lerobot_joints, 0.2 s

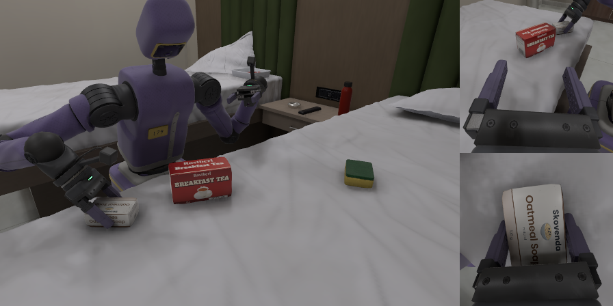R joints -13 65 43 131 -86 73 -25, 357 -245 19, 40 45 -80, 75 -66 0, 61. L joints 10 28 74 141 -43 92 -31, 252 205 164, 48 -87 -7, -87 -47 -12, 68. Torso joints 21. Camera 889 -371 372, -70 58 -41, 64 77 -1
{"right_j1.pos": -13.1, "right_j2.pos": 65.5, "right_j3.pos": 43.2, "right_j4.pos": 131.1, "right_j5.pos": -86.4, "right_j6.pos": 73.4, "right_j7.pos": -25.1, "right_grip.pos": 89, "left_j1.pos": 10.0, "left_j2.pos": 27.8, "left_j3.pos": 73.7, "left_j4.pos": 140.6, "left_j5.pos": -43.1, "left_j6.pos": 92.5, "left_j7.pos": -31.5, "left_grip.pos": 100, "t1.pos": 20.6}

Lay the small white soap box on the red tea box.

{"right_j1.pos": -12.9, "right_j2.pos": 65.7, "right_j3.pos": 43.3, "right_j4.pos": 131.2, "right_j5.pos": -86.1, "right_j6.pos": 73.5, "right_j7.pos": -24.7, "right_grip.pos": 75, "left_j1.pos": 10.0, "left_j2.pos": 27.8, "left_j3.pos": 73.7, "left_j4.pos": 140.6, "left_j5.pos": -43.1, "left_j6.pos": 92.5, "left_j7.pos": -31.5, "left_grip.pos": 100, "t1.pos": 20.6}
